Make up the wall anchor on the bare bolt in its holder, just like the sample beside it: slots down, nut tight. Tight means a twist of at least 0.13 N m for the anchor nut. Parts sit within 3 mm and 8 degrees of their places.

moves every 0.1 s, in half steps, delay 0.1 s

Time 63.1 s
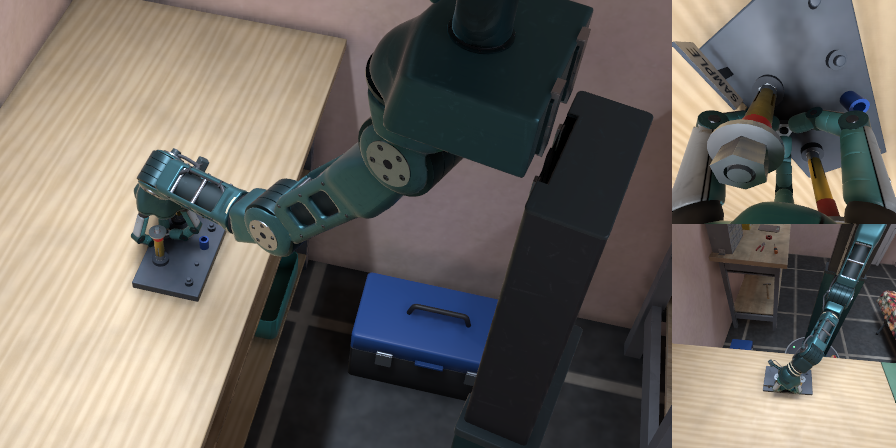C549 R445851546500600500525500403013t500485636i513507636m487508635e498773489

R486438488
R484424477500494500500
R490420465499484498500
R497426455499466498500
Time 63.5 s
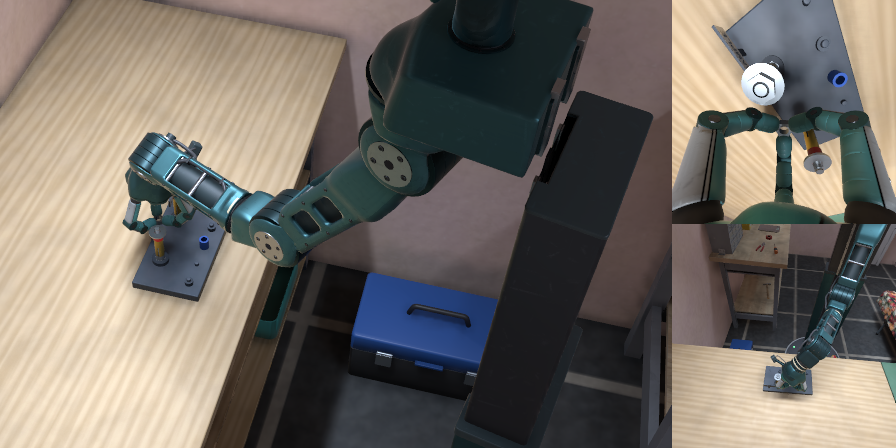C549 R442838542500600501528501404013t500485636i513507636m487508635e499775486

R506436451499454498500
R512452455500454500500
R511466465500464500500
R506482481499480498500
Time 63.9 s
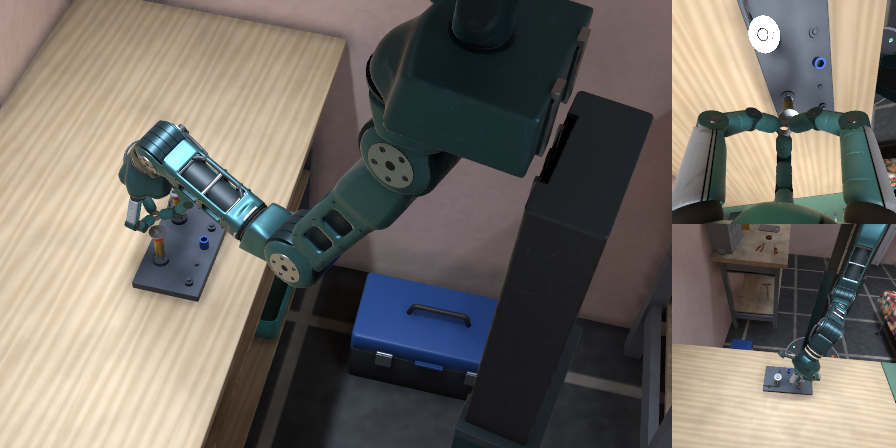C549 R444826533500600501554501416013t500485636i513507636m487508635e505780480

R501494494497492500500
hold
hold
R500514500
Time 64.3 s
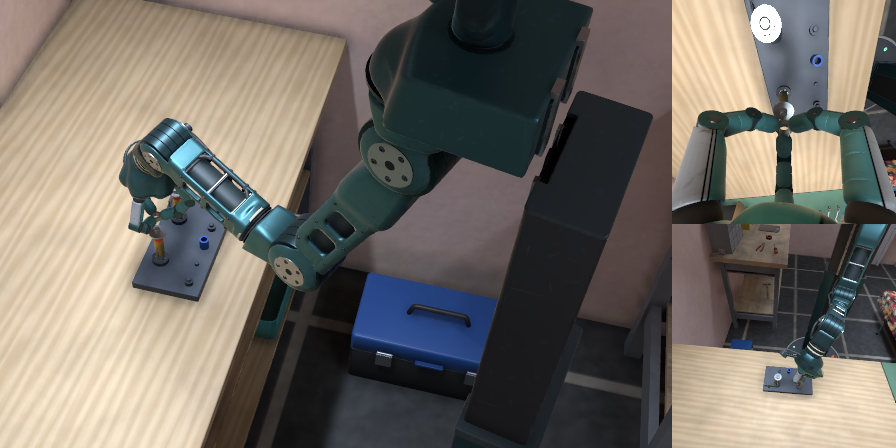C549 R444825532500600500559500419013t500485636i513507636m487508635e507780479

R499526498
R499530498
R500524500
R500518500
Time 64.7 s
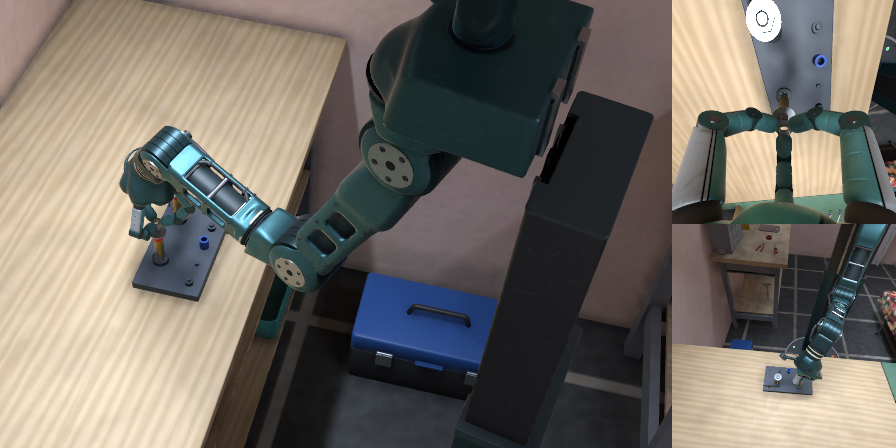C549 R444829531500600500559500419013t500485636i513507636m487508635e507781479

R500514500
R500510500
R502508499500508500500
R502506499500546500500
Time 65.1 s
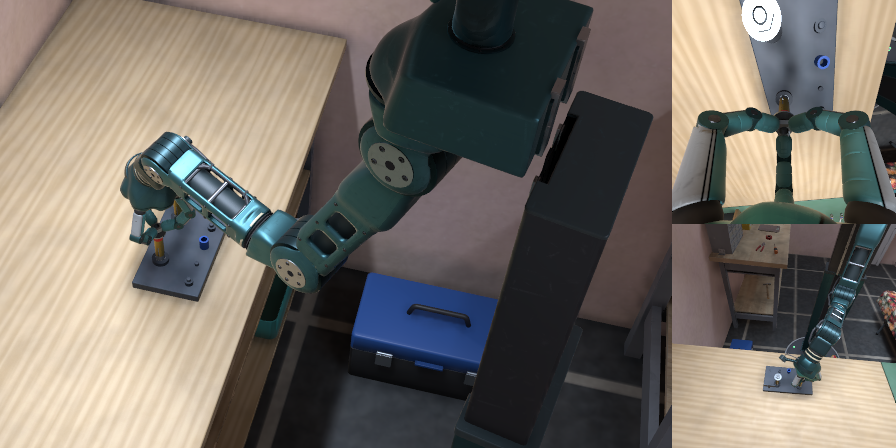C549 R444832531500600500559500419013t500485636i513507636m487508636e507781478

R500504500500588500500
R498502501500614500500
R498502501502620499500
R498502501502620499500
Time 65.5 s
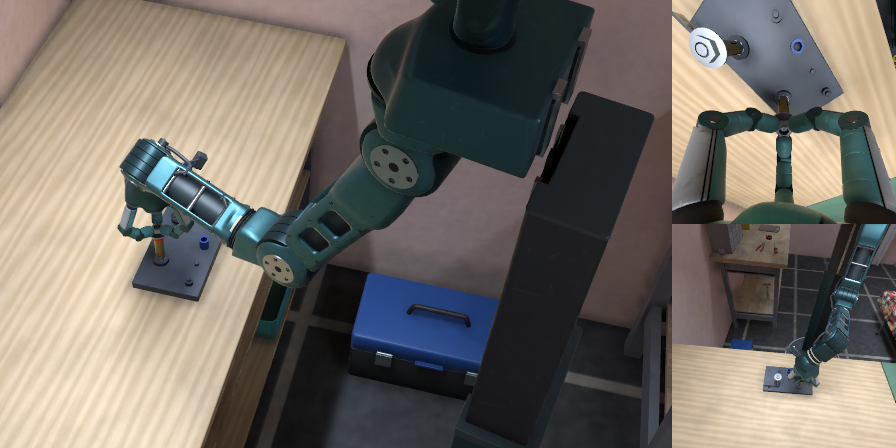C549 R444832531500600499502499400013t500485636i513507635m487508635e502779479

R500502500502618499500
R500502500499618498500
R500502500499618498500
R500502503499620498500
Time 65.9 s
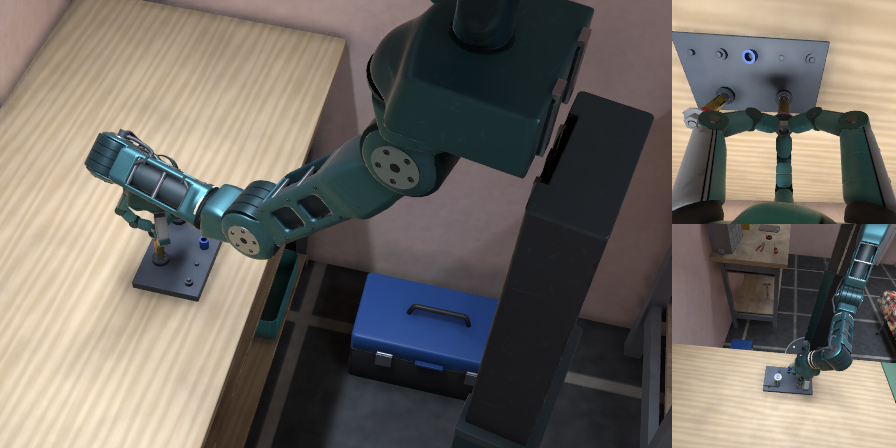C549 R444832531499600500427500431013t500485636i513507635m487508635e490770485

R501502502499612498500
R503500500499572498500
R502500499499530498500
hold
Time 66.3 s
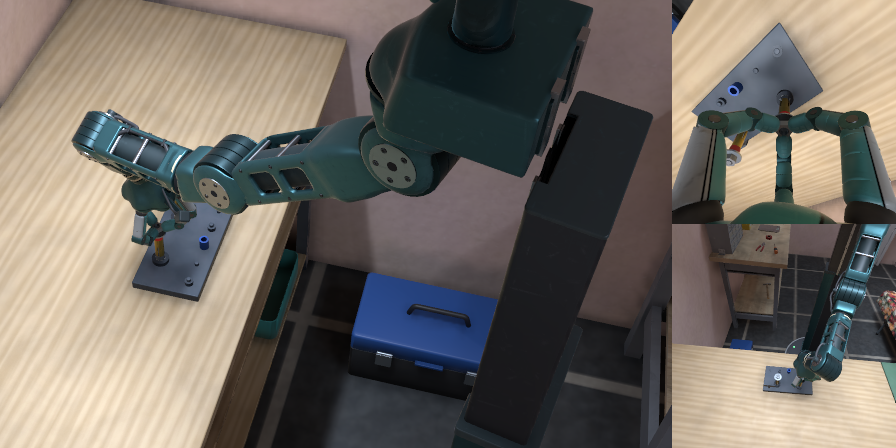C549 R444832532500600501401500488013t500485636i513507635m487508635e480757494

hold
R500502500m503497499
Ri498498499m502498499
R501502502500496500500t500501500i499499500m501499500
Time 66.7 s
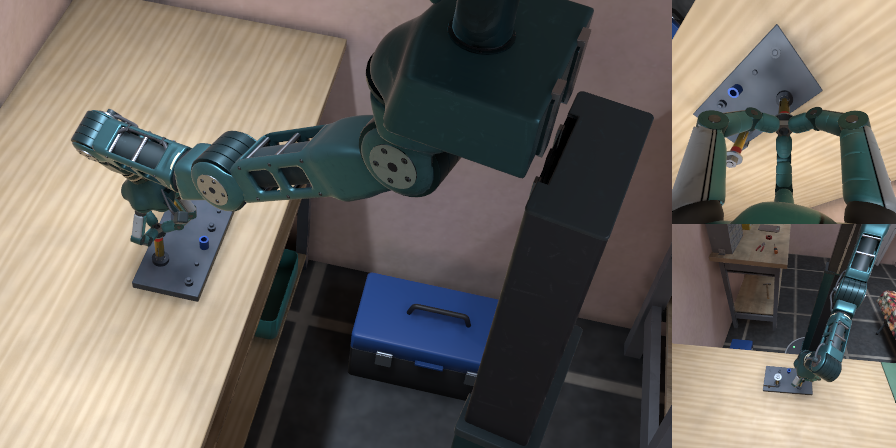C549 R444832531501600500401501489013t500485636i513507635m487508635e479756495

R500502500500486500500t500499500i501500500m499500500
R499502498498450501500t500498500i501501500m499501500
R499502498498410501500t500498500i502501500m498501500
R500500500500388500500t500497500i502501500m498501500
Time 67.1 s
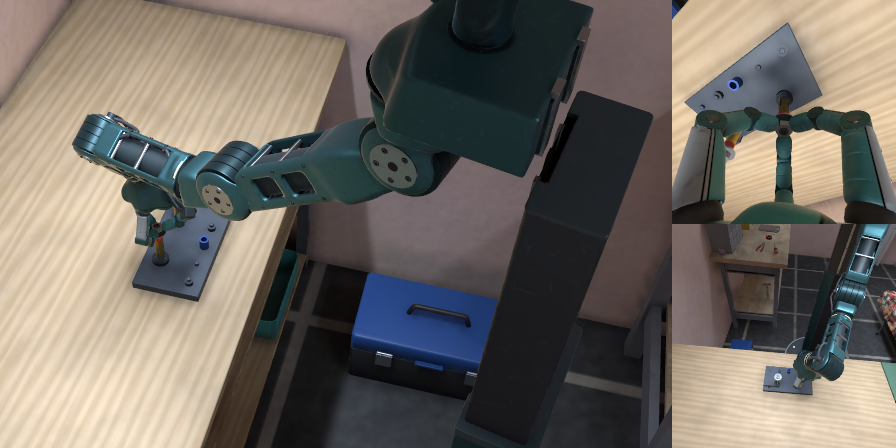C549 R444832532500600500403500475015t500484636i514508636m486508636e481759493

R502498499502384499500i502501500m498501500
R502498499502382499500i502501499
R502500499500382500500
R501500502500382500500t500499500i501501500
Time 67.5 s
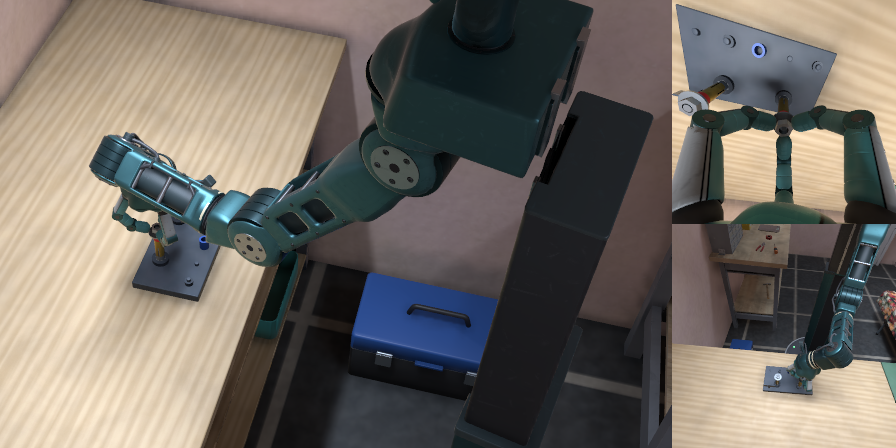C549 R444832531501600500461500408021t500481636i516509635m484509636e492772483

R501500502501384502500t500501501i499500502m501500501
R503500500501384502500t500502499i499499500m502499499
R502500499501392502500t500502500i499500500m501499500
R500500500501432502500i499499499m501499499
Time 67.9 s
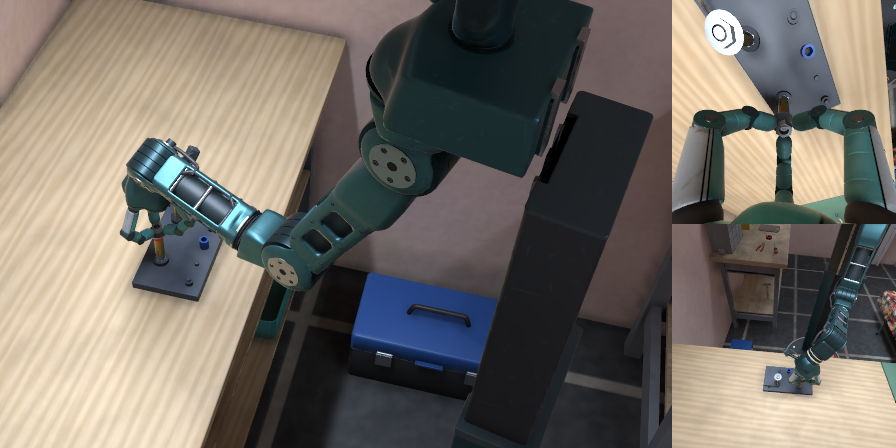C549 R444832531501600500540500408019t500482636i516509636m484509636e504780478

R500500503498484501500t500505497i492495495m508496495
R500502500497546500500t500501501i499499501m501499501
R500504500500592500500t500501500i499499500m502499500
R499502498502614499500t500506496i493496495m508496495
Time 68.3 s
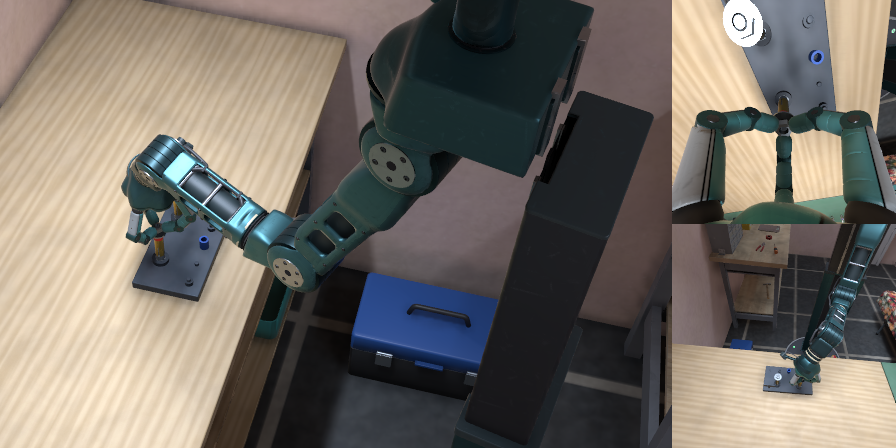C549 R444832531500600500539499408015t500484636i514508635m487508635e506780478

R500502500502618499500t500511492i486492489m514492489
R498500501500618500500t500509494i488493491m512493491
R498500501500620500500t500507496i490494493m510494493
R498498501500620500500t500506496i492495494m508495494
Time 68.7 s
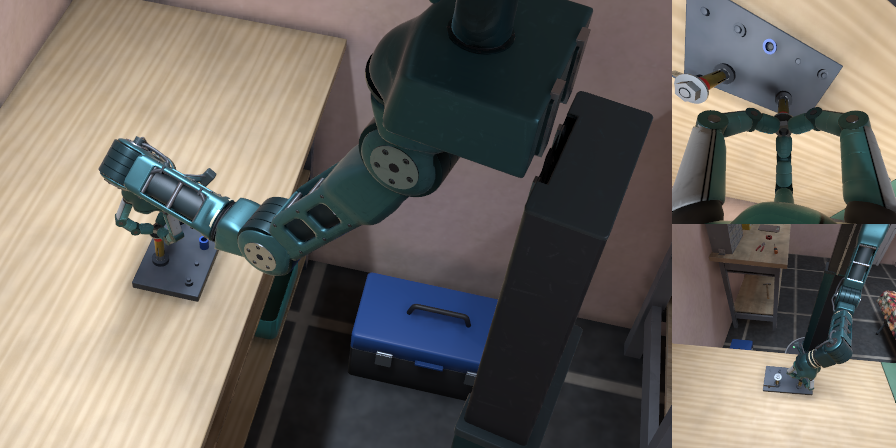C549 R444833531500600500459500409011t500486635i512507634m488507634e496775481

R500498500502618499500t500505497i493496495m507496495
R500498500502618499500i494496496m506496496
R500498500499610498500t500503498i495497497m505497497
R501498502499570498500t500501499i498499499m502499499
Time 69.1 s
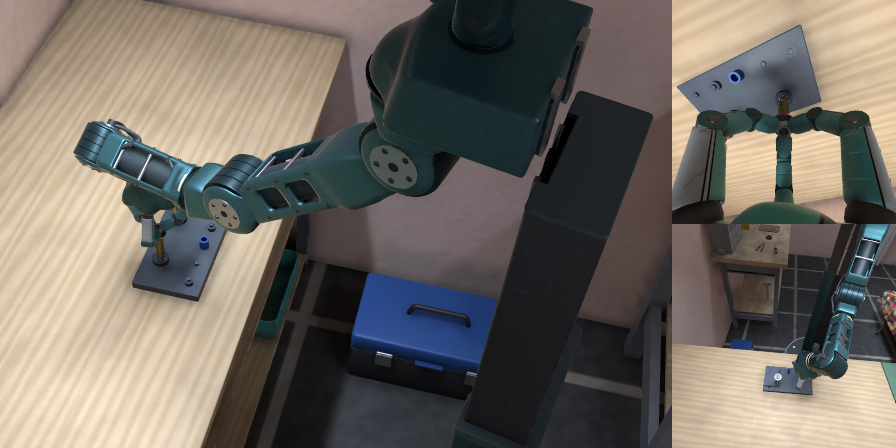C549 R444833531500600501405500469012t500485635i513507634m488507634e483763490

R501498502500518500500t500499500i500500499m500500499
R500498500500454500500i501500500m499500500
R499498498498408501500t500499500i501501500m499501500
R500500497500386500500t500498500i502501500m498501500
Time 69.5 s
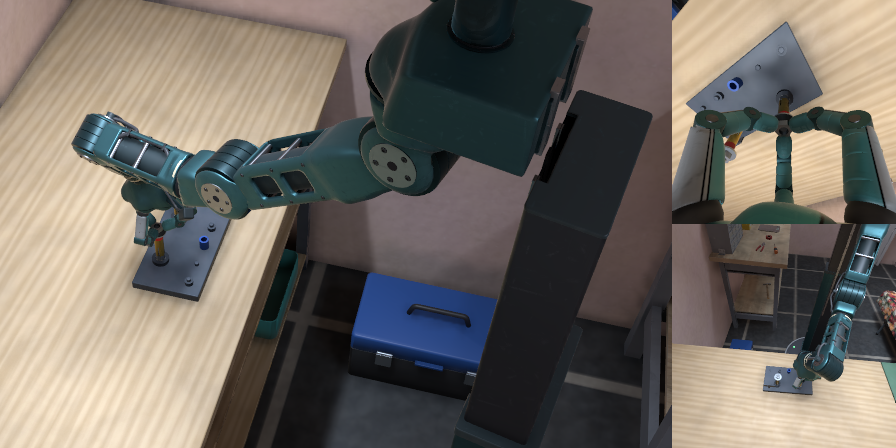C549 R444833532500600500405500468015t500484635i514508635m486508635e481758493

R502500499500382500500t500498499
R503500500500382500500t500498499m499501499
R503500500500382500500
R503502500500380500500
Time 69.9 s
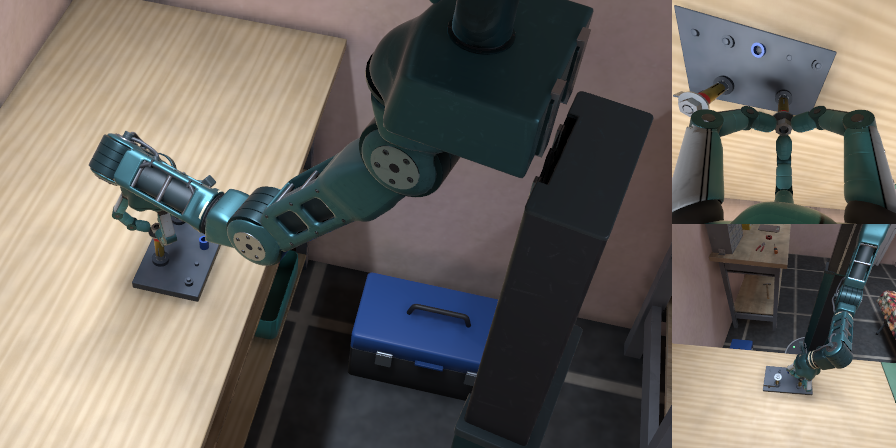C549 R444832531500600499459499409019t500481634i516509635m485509634e492772483

R502500499501380502500t500499502i502501502m498501502
R502500499501382502500t500501501i499499500m501499501
R501500502501390502500t500501502i500500502m500500502
R500500503501432502500t500501500i499500500m501500500
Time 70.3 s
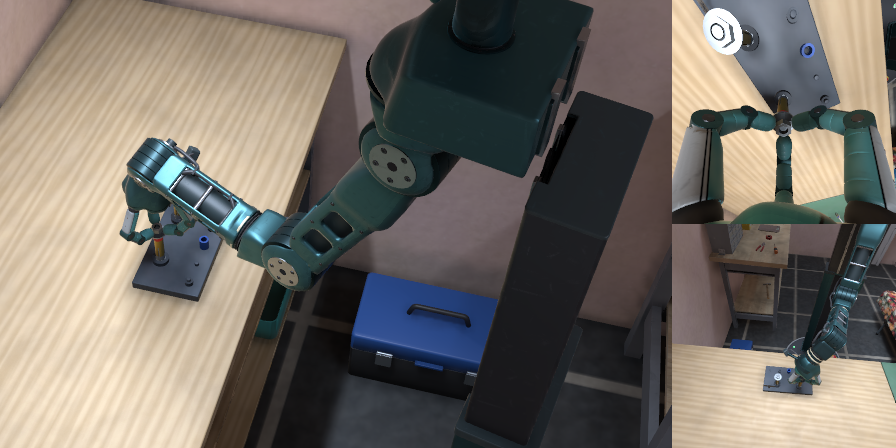C549 R444832531501600500531499405021t500481636i516509636m484509635e504780479

R501502502501484502500t500506497i492495495m508496495
R502504499500546500500t500502500i498499500m501499500
R500502497498590501500t500502499i497498498m503498498
R499502498500614500500t500506496i491495494m509495494
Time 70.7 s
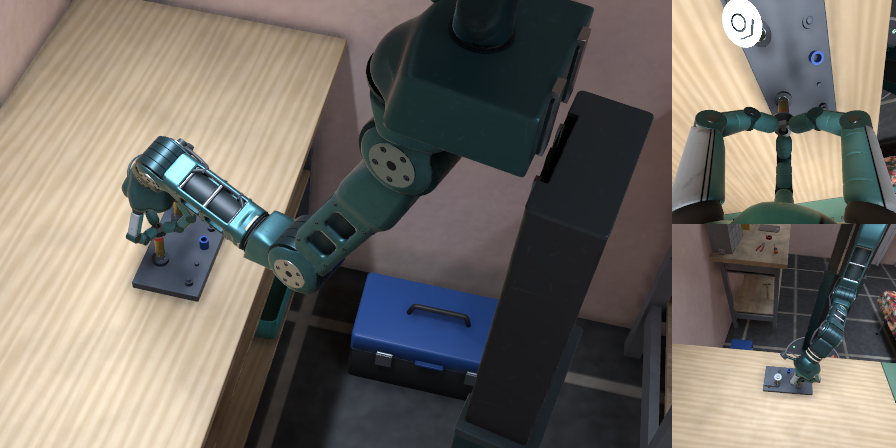C549 R444832532500600500539500408015t500484635i513508635m486508635e506781478

R498502501500618500500t500511492i485492488m515491488
R498502501502620499500t500510494i487492490m514492490
R498500501502620499500t500509494m513493490
R498500501499618498500t500508495i488493492m512493492
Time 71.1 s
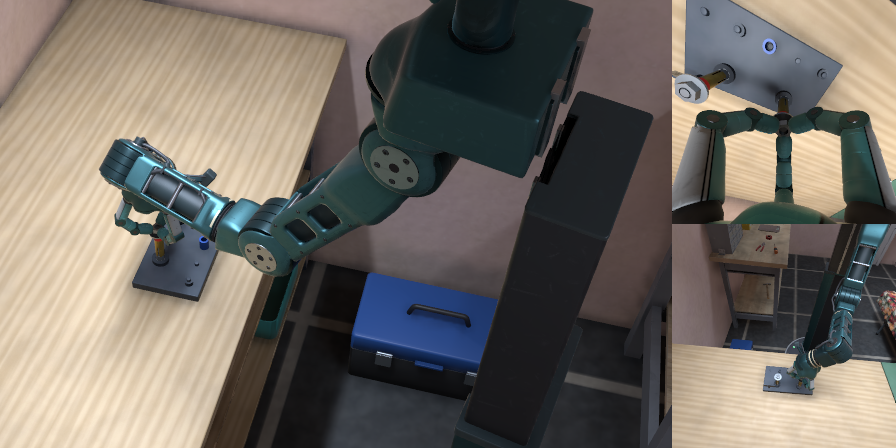C549 R444833531500600500458500409013t500485635i513507634m487507634e496775481

R500500503499618498500t500507495i489494492m511494492
R501500502500620500500t500506496i490494493m510494493
R501500502502612499500t500505497i492496495m508496495
R501500502499568498500t500502499i497498499m503498499
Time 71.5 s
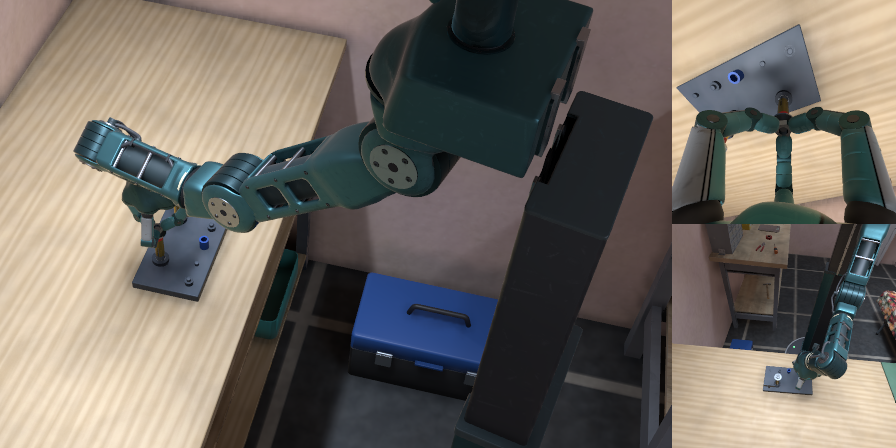C549 R444833531500600501405500470013t500485635i513507634m487507634e483762490

R501500502499516498500t500499500i501500500m499500500
R500500500498454501500t500499500
R499500498498408501500t500498500i502501500m498501500
R500500497500386500500i502501500m498501500
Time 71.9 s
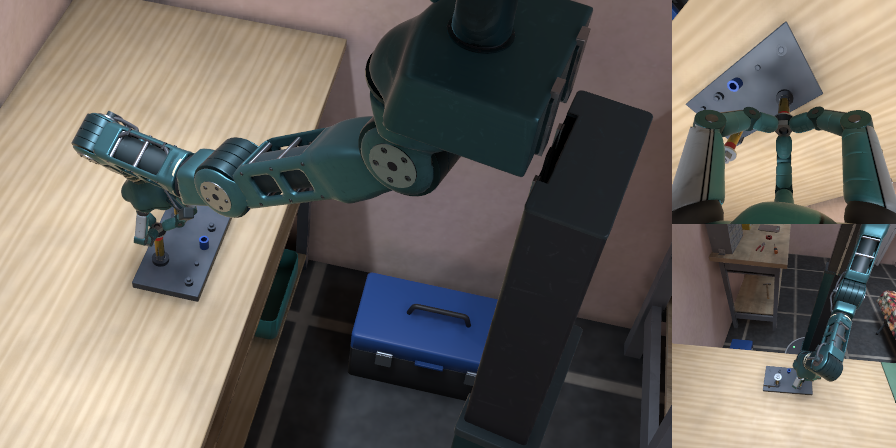C549 R444833532500600500405500469016t500483635i514508635m486508635e480758493

R502498499502382499500t500498500
R502500499502382499500
R502500499500380500500
R502500499500382500500
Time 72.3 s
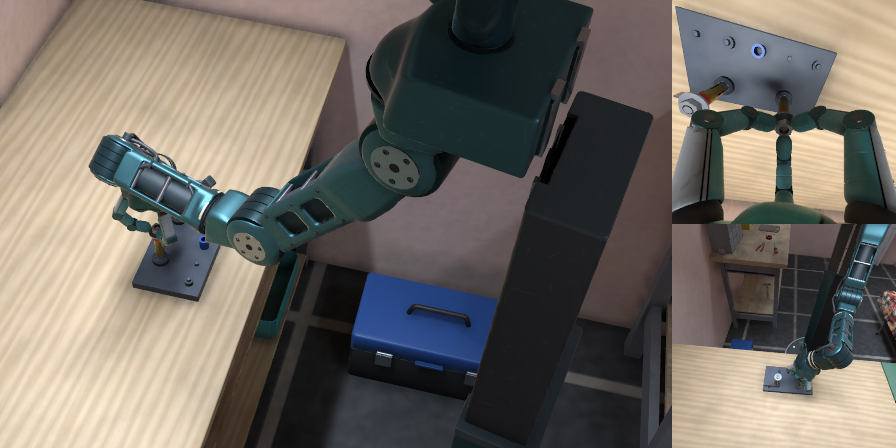C549 R444833531501600500459500409020t500481635i516509635m485509635e492772483

R503500500501382502500t500500501i501501501m498501501
R501502502500382503500t500502500i499499500m501499500
R501500502500390503500t500502501i500500501m500500501
R498500501501430502500t500502500i498499500m502499500
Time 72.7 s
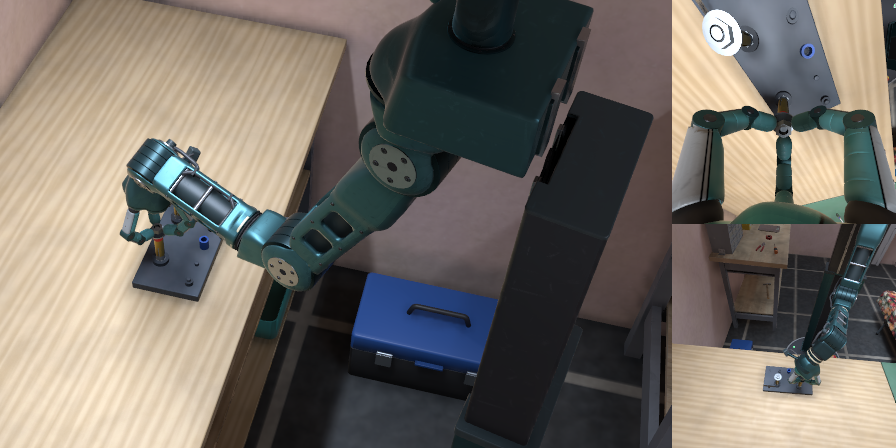C549 R444833531501600500540500408019t500482636i516509635m484509635e504780478

R500500500500482500500t500508496i490494494m510494494
R500502500500546500500t500514491i482490486m518490486
R499502498498592501500t500514490i482490485m518490485
R499502498500614500500t500511492i484491488m515491488
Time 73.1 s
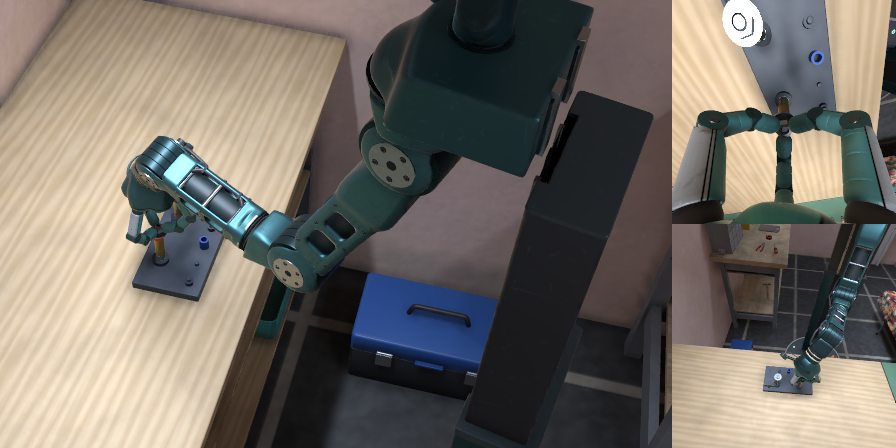C549 R444833532500600500539500408013t500486635i513508634m487508634e506780478

R500502500500618500500t500510493i486492490m513492490
R498502501502620499500t500507495i489494492m511494492
R500502503502620499500t500506496i491495494m509495494
R498502501500620497500t500505497i492495495m508496495
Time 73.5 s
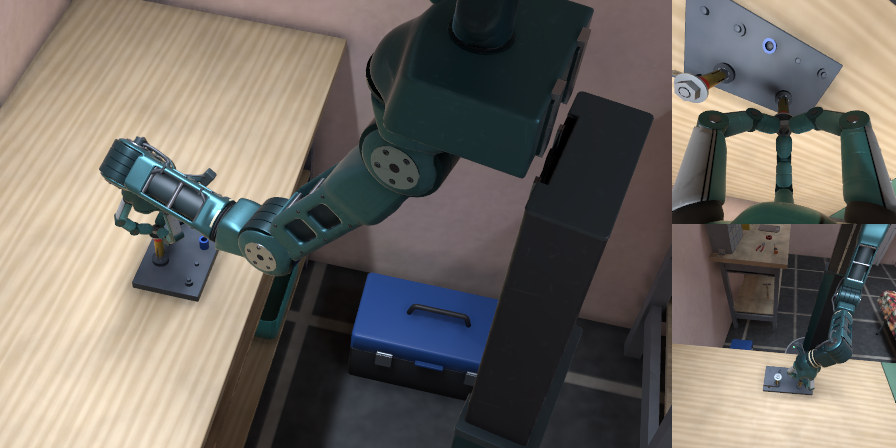C549 R444833531500600500459500409012t500486635i513507634m487507634e496775481

R500502500499620498500t500504497i493496496
R500502500500618500500m506496496
R501502502500610500500i494496496
R503500500499572498500
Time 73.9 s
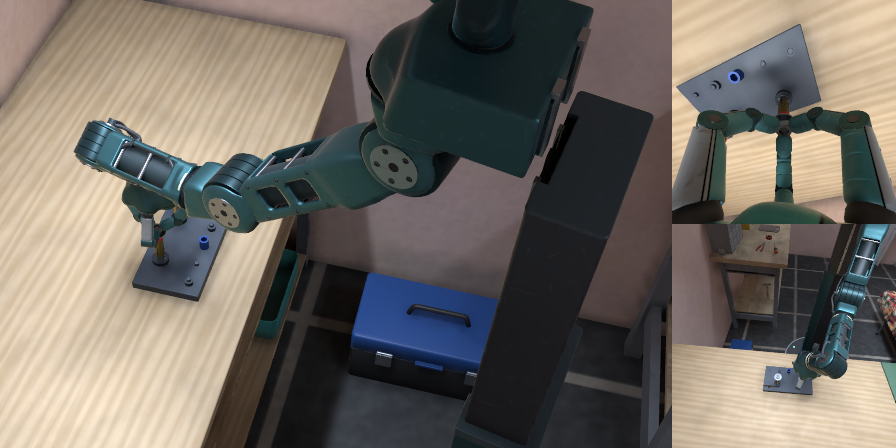C549 R444833531500600501405500469013t500486635i513507634m487507634e483762490

R503500500499530498500
hold
hold
R500500500500496500500t500503498i495497497m505498497
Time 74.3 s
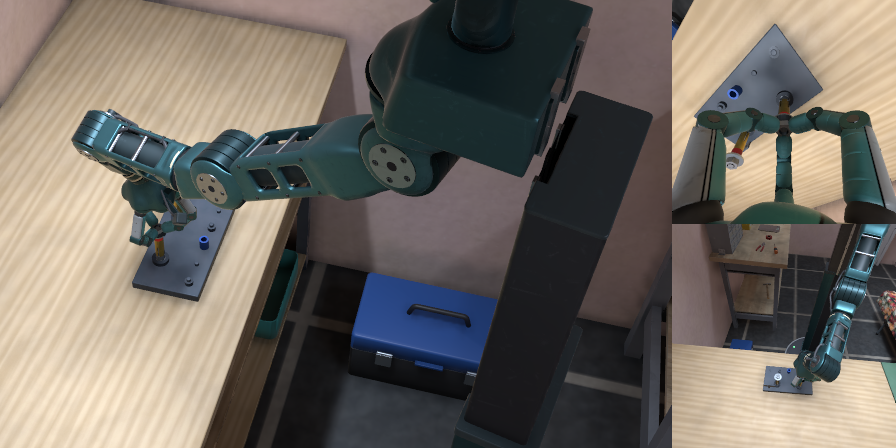C549 R444833531500600501400500491013t500486635i513507634m487507635e479756495

R498500501500488500500t500501499i498499499m502499499
R498500501500450500500t500499500i501500500m499500500
R499500498498408501500t500499500i501501500m499501500
R500500497500386500500t500498500i502501500m498501500
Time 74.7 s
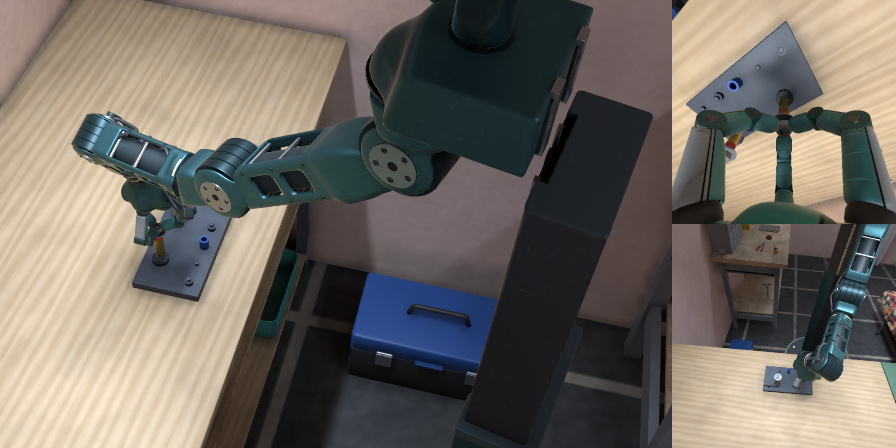C549 R444833532500600500405500469015t500484635i514508635m486508635e480758493

R502500499500380500500t500498500i502501500m498501500
R502500499502380499500t500498500
R502500499502382499500
R500500500500382500500t500499500
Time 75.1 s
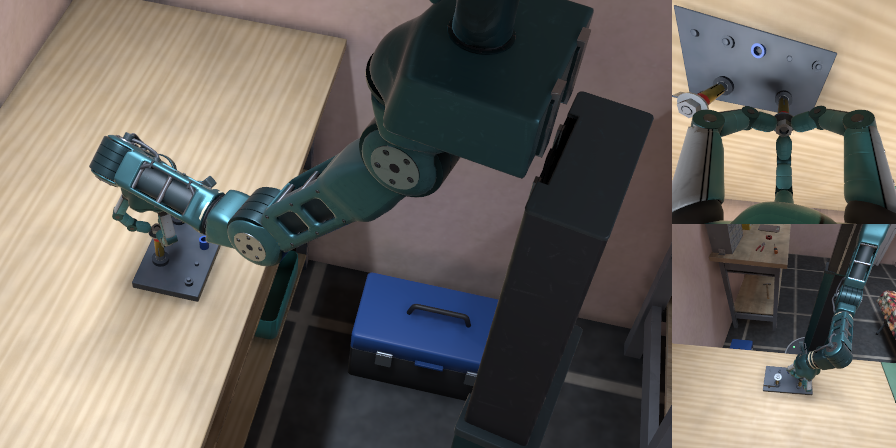C549 R444833531501600500459500409019t500482635i516509635m484509635e492772483

R501500502500382500500t500500501i501501501m499501501
R503500500501382502500t500502500i499499500m501499500
R503500500500390503500t500502501i500500501m500500501
R501500502500432503500t500502499i498499499m502499499
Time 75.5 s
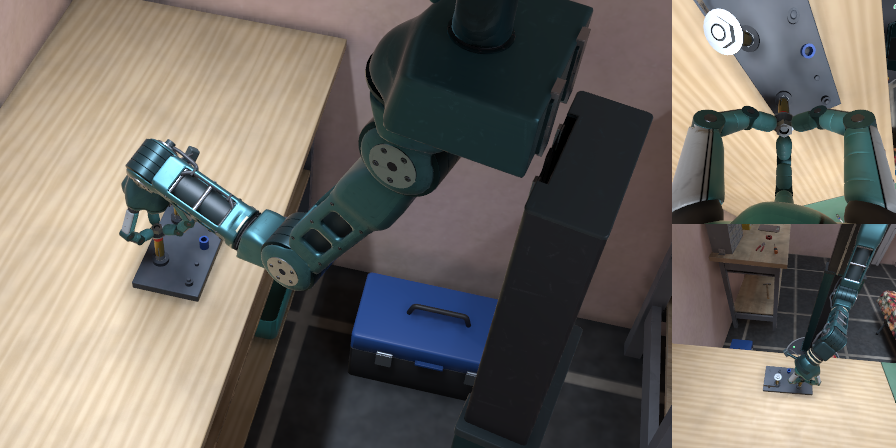C549 R444833531501600500540500408019t500482636i516509635m484509635e504779478

R500500503500484500500t500507496i490494494m510494494
R500504500500544500500t500513491i483490487m517490487
R499502498500590500500
R500502497500614500500t500511493i486492489m514492489
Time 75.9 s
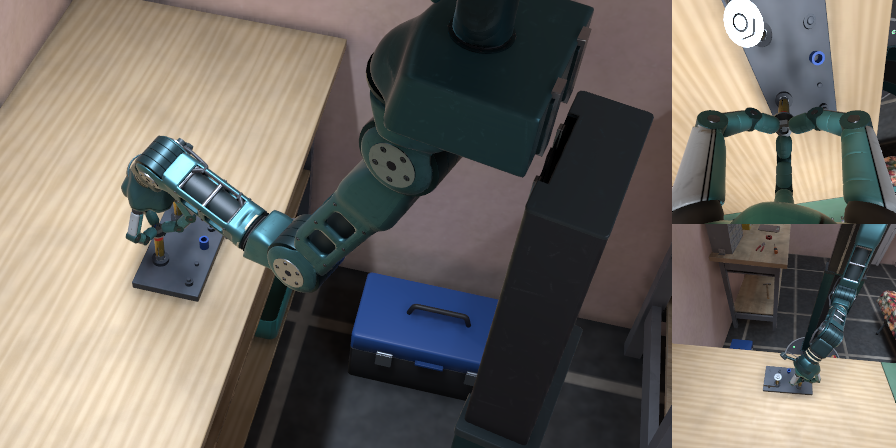C549 R444833532500600500539500408013t500485635i513508634m487508634e506780478

R499502498500620500500
R498502501500620500500t500509494i487492491m513492491
R498502501502620499500t500508495i488493492m512493492
R500502500500618497500i489494493m511494492
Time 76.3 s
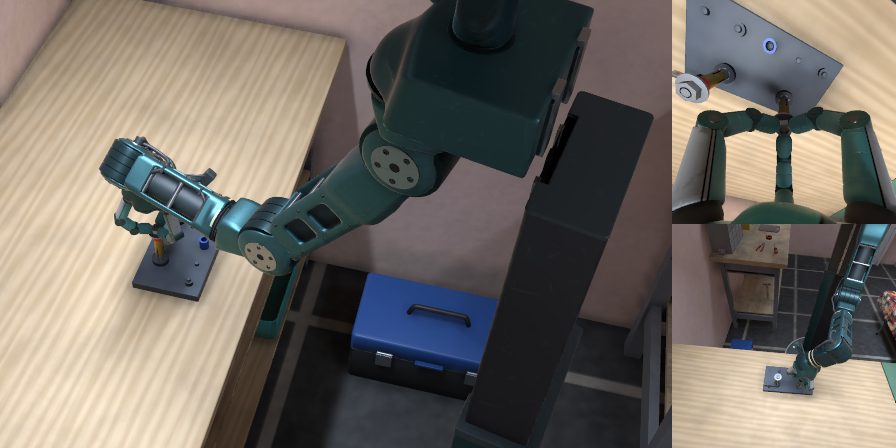C549 R444833531499600500459500409013t500486635i513508634m487508635e496775481

R500504500499620498500t500507496i490494494m510494493
R500504500499618498500t500506496i491495494m509495493
R503502500499610498500t500504497i493496496m507496495
R503502500499570498500t500501499i498499499m502499499
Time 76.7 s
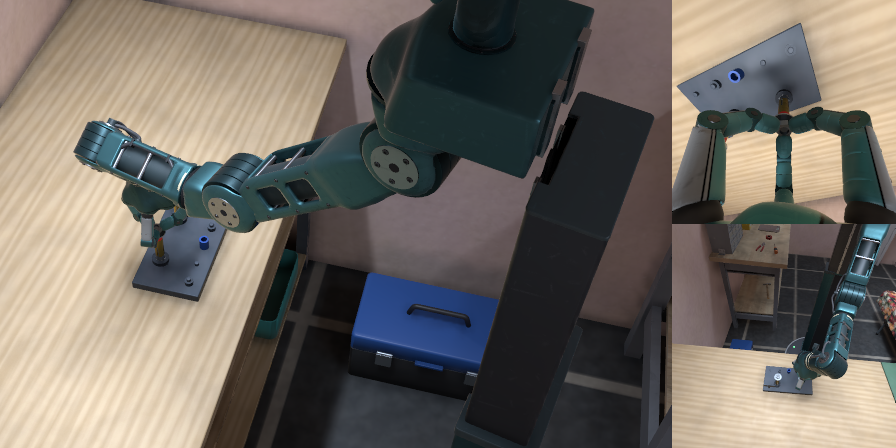C549 R444833531500600501405500469013t500486635i513508634m487507635e483762490

R503502500497518500500t500499500i501500500m499500500
R500502497497456500500t500499500m499501500
R500500497497408500500t500498500i502501500m498501500
R500500497500386500500t500498500i502501500m498501500
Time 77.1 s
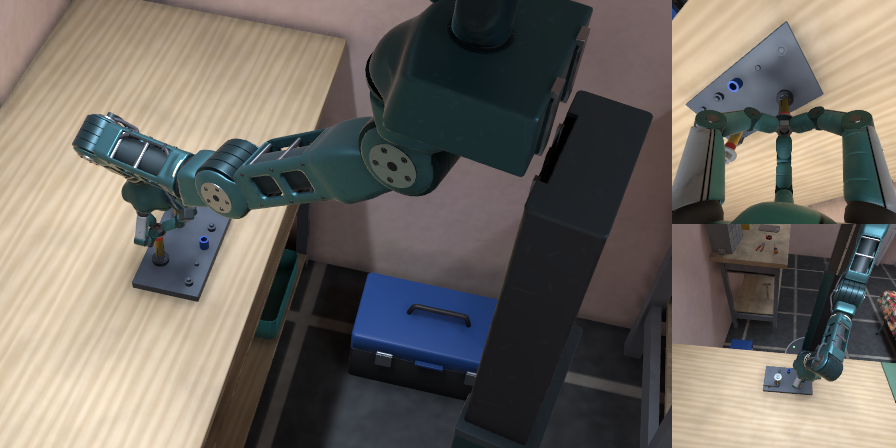C549 R444833532500600500405500469016t500484635i514508634m486508635e481758493

R502500499500380500500t500498500
R502500499500382500500
R500500500500380500500
R500500500500382500500t500499501i500500501m499500501
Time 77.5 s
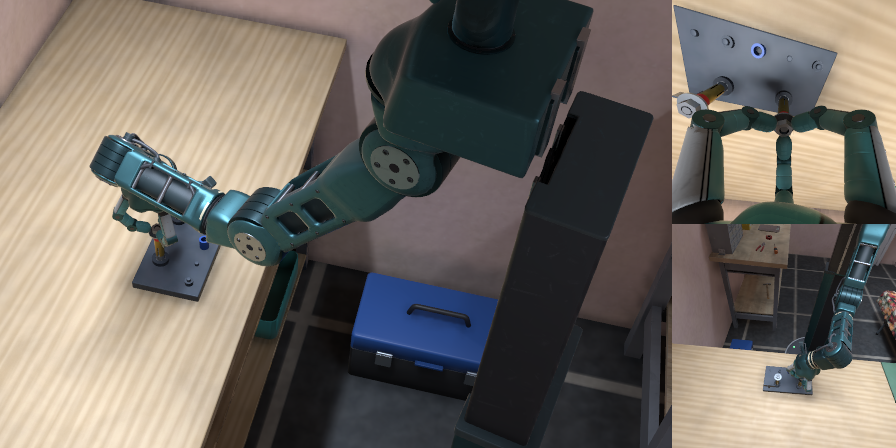C549 R444833531500600499459500409020t500482635i516509634m484509635e492772483

R503500500500382500500t500500502i500500502m500500502
R502500499501382502500t500501500i499500500m501499500
R503500500501390502500t500502501i499500501m501499501
R501500502501432502500t500502499i498499499m502499499
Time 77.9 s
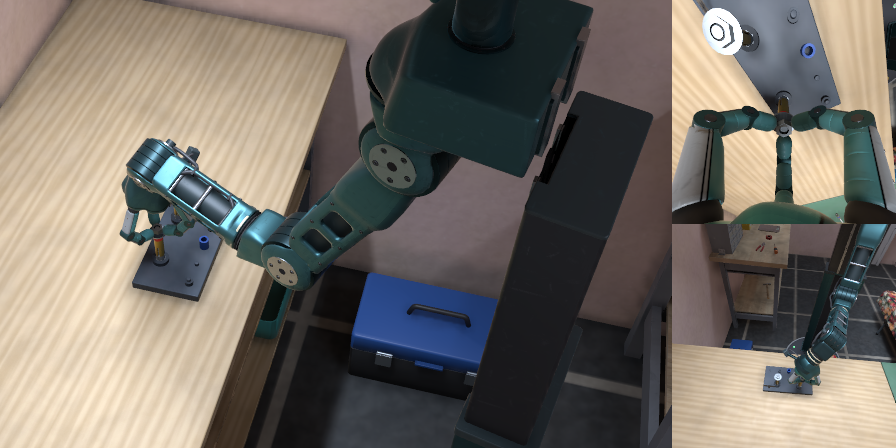C549 R444833531501600500540500408019t500482636i516509636m485509636e504779479

R501500502501484502500t500508495i490494493m510494493
R500502500498544501500t500500499i499500500m501500500
R499504498498590501500t500504498i494497497m506496496
R499502498500614500500t500509495i488493492m513493491
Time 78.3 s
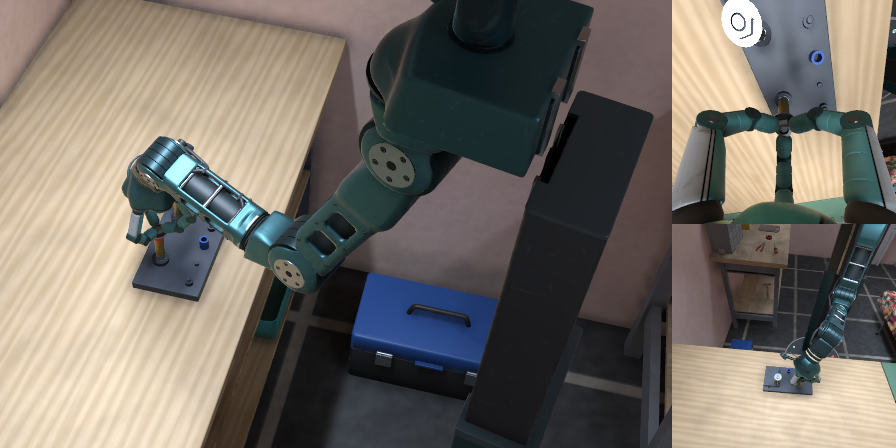C549 R444833532500600500539500408015t500484635i514508635m487508635e506781478

R500502500502618499500t500511493i486492489m515491488
R498502501502620499500t500510494i487492490m513492490
R498502501499620498500t500508495i489493492m512493492
R498502501499620498500t500506496i490494493m510494493
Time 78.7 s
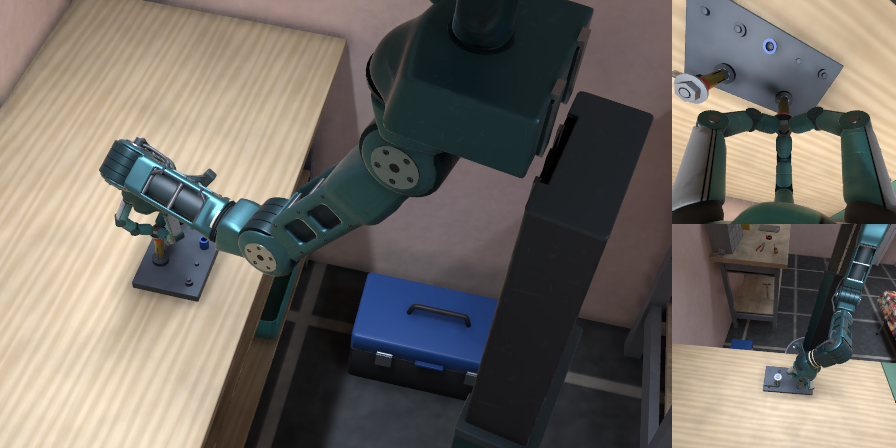C549 R444833531500600500459500409012t500486635i513508634m487507635e496775481

R501502502500620500500t500505497i491495495m509495494
R500500500502618499500i492496495m508496495
R500500500500610497500t500503498i494497497m506497496
R501500502499568498500t500501499i498499499m502499499
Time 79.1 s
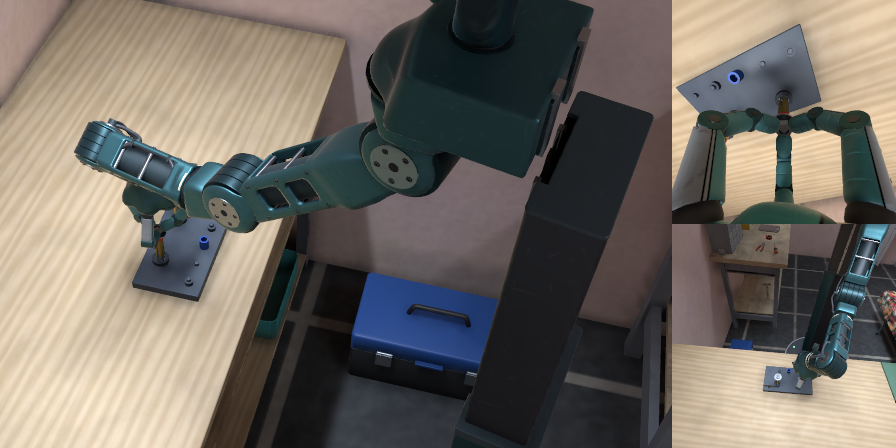C549 R444833531500600501405500469013t500486635i513508635m487507635e483762490

R501500502500518500500t500499500i501500500m499500500
R500500500498454501500t500499500
R499500498500408500500t500498500i502501500m498501500
R500500497500384500500t500498500i502501500m498501500
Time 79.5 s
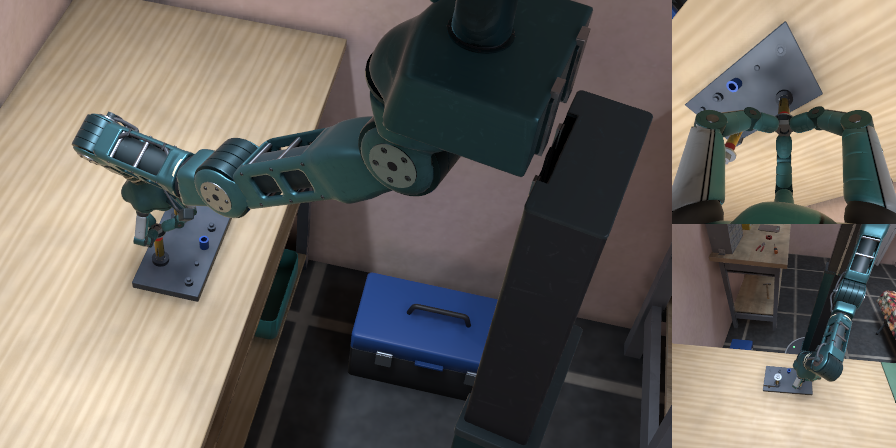C549 R444833532500600500405500469015t500484635i514508635m486508635e480758493

R502500499500382500500
R503500500500382500500
R503500500502382499500
R500500500501380502500t500499500
